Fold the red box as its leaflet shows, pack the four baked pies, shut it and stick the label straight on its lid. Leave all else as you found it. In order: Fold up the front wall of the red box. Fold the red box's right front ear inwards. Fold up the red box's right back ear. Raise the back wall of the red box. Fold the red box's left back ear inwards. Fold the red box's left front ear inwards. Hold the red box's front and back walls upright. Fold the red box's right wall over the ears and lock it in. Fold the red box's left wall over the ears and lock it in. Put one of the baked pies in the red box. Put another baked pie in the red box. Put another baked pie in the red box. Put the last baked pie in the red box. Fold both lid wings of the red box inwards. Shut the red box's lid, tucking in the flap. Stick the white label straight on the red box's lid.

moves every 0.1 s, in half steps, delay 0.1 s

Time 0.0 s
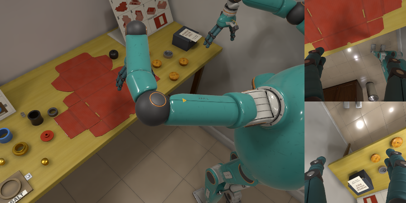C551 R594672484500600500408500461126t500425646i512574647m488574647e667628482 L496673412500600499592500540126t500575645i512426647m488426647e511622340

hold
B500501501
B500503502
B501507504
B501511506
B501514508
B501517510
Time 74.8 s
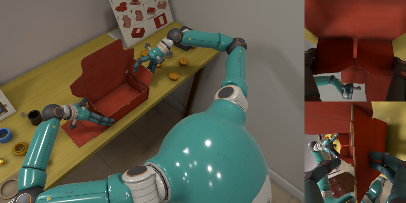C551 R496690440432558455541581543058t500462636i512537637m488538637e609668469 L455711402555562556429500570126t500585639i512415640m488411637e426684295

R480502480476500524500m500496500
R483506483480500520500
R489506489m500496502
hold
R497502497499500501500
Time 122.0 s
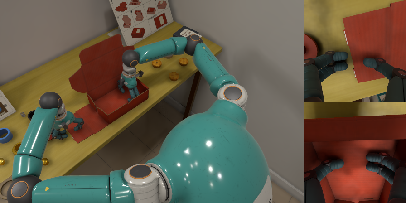C551 R484722432492600496570503429042t500469630i512528629m488529631e557664465 L428722378507599507586490550029t500524629i512478629m488478628e425673300

Ri500513510 L515524518i500499502
L513524516t500502502m500499504
Ri500513510m500508503
Rm500509503 L507524510t500501502i500499502m500498503
Ri500514509 Lt500499501i500501501m500500502
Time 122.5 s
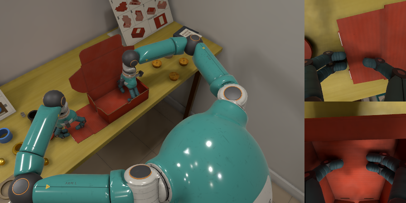C551 R484722432492600496570503429043t500469629i512528629m488529631e557664465 L429722380506600507586492550029t500523628i512475629m488477629e425673302

Lt500497499i500503500m500502501
L504518507511506503500t500495498i500506499m500504500
Ri500514509 L503510503530512516500t500495498m500505500
Rm500508503 L501504504544510527500t500496499i500507499
L503498508549500533500
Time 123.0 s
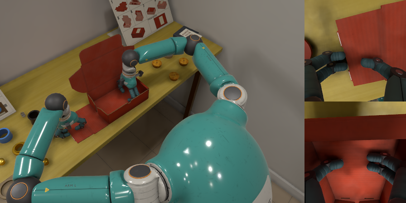C551 R484722432492600495570502429044t500469629i512529629m488530631e557664465 L429722380500599516588493547024t500518627i512474630m488479627e425673297

L506496514549484524500t500500501i500506499
L506494517548468511500t500507503i500500502m500497504
L506496517537468503500i500498502
L506500514518484499500t500506502m500501503e503498494
Lm500504502
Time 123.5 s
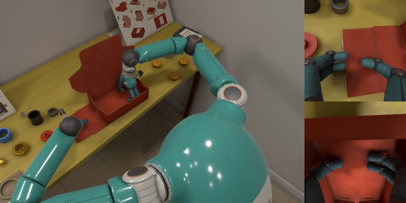C551 R484722432492600495570502429044t500469629i512530629m488531631e557664465 L429719382473582550580490559028t500521629i512478630m488473630e429670280

hold
Lm500507501
Rm500507502 L496504510506490483500m500508501
L490496510514470458500m500509501
L487492510516462445500m500510500
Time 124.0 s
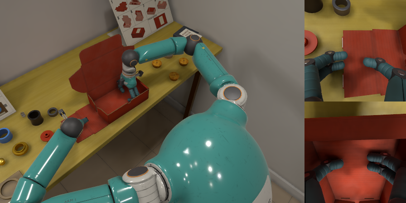C551 R484722432492600495570502429044t500469629i512530629m488531631e557664465 L429718382474582551576485563032t500524629i512477630m488472631e429669280

Rm500506503 L490492510507470448500m500511499
Rm500505503 L494494511502476453500m500512497
L496492513500478458500m500513496
L496488513496478453500m500515495
Rm500504503 L499486516489476441500m500515494
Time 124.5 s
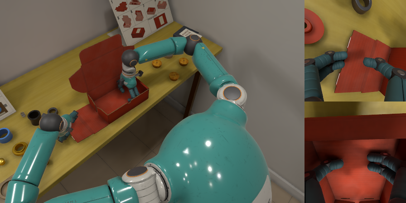C551 R484722432492600495570502429045t500469629i512530629m488532630e557664465 L426716383495586551546457578032t500524629i512477630m488471634e430668279

L504486518486484435500m500515494
L513484521492500441500m500514495
L520482526502510453500m500513497
Rm500503503 L520482526513512465500
L514478517520508475500m500504500
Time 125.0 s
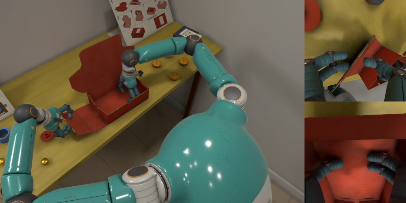C551 R484722432492600495570502429045t500469629i512530629m488531630e557664465 L428711386537581544512448585026t500524629i512477630m488484627e427675289

L513480513526506483500m500500501
L516486516525510494500m500498502
Rm500503503 L513494513517512503500m500496502
L506500509507508504500m500495502
Rm500502503 Lm500495502
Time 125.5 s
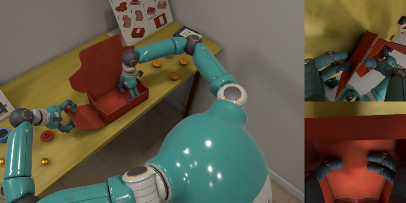C551 R484722432492600495570502429044t500469629i512529629m488531630e557664465 L433706389551567554513431572025t500524629i512477630m488484629e427679288

Lm500495502
R497502503500500500500 Lm500496501
Lm500497500
Rm500499500 Lm500498500
R503512497i500509504m500497498
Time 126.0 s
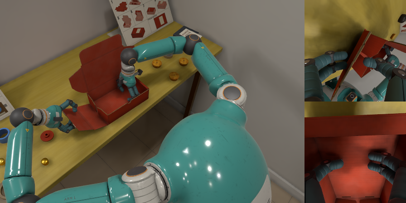C551 R483721433493600495570501429047t500469629i512533633m488533633e556664465 L433707390551567554515431571029t500524629i512477630m488476631e427680289

Ri500508504
R503514497i500508503
R507528496501500501500i500507503m500499499 L504494501503504503500m500501499
R510546493503500503500i500507503 L508488503507508507500m500502499
R510548496i500508504 L507490504506508506500
